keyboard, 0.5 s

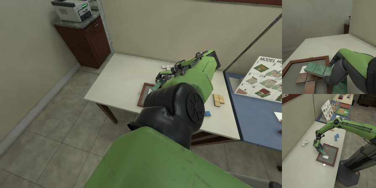R 152 625 501, -37 79 -49, -79 1 61, 19, tips 15 23 124, 14 69 125, 7 45 63, -10 42 56. Base. Head -59 58. Camera 683, 0 85 53, 100 0 0

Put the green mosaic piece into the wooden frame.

> d2 f1 s3 q1 x15 middle 0 0 -1 ring 0 2 0
